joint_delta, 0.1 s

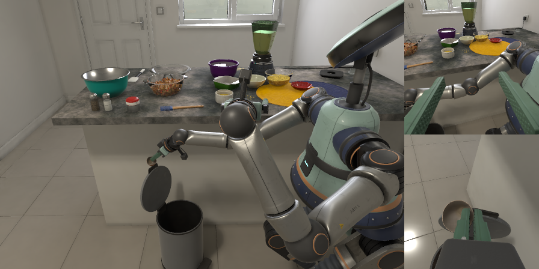R joints 58 -7 16 38 -42 -54 25, 733 -300 710, 61 -37 -70, -41 -90 12, 5. L joints 75 36 -24 91 -46 88 -27, 377 94 1147, -24 -94 -22, -97 23 8, 80. Torso joints 184. Camera 499 793 1434, 0 -88 -48, -100 0 -1

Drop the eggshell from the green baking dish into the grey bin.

R380500505598512630441502 L499500500501500500500500
